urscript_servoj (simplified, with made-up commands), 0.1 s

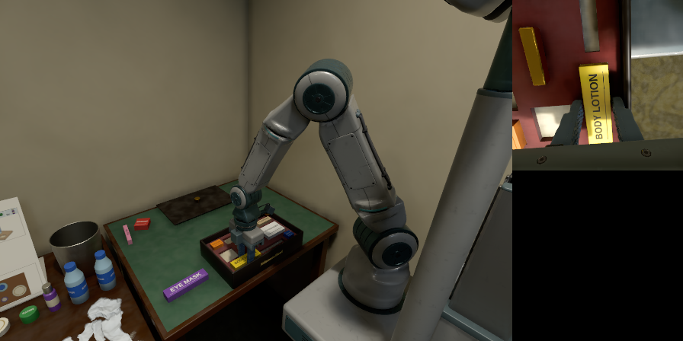R joints -54 24 -28 134 24 28 96, 371 173 56, 0 0 -100, -100 -1 0, 35. Torso joints 448. Base. Camera -130 566 638, 69 -59 -41, -64 -77 2
servoj([-0.9413, 0.4103, -0.4917, 2.3310, 0.4218, 0.4800, 1.6714])
rq_move(174)
set_torso([0.448])
set_base([0.000, 0.000, 0.0000])

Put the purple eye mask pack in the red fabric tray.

servoj([-0.9556, 0.3986, -0.5041, 2.3285, 0.4086, 0.4932, 1.6860])
rq_move(154)
set_base([0.000, 0.000, -0.0004])
